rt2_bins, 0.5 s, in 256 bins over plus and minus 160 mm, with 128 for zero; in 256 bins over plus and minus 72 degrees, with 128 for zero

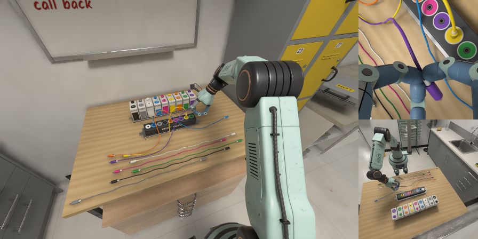R 566 -75 144, 7 51 -86, 30 -83 -46, 2, tips 0 -2 132, 11 7 132, -10 5 131. Base. Camera 49 184 647, 68 -23 -70, -32 -95 0

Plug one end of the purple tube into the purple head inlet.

0 177 187 112 172 129 135 255 128 128 127 127 128 127 129 127 127 128 128 128
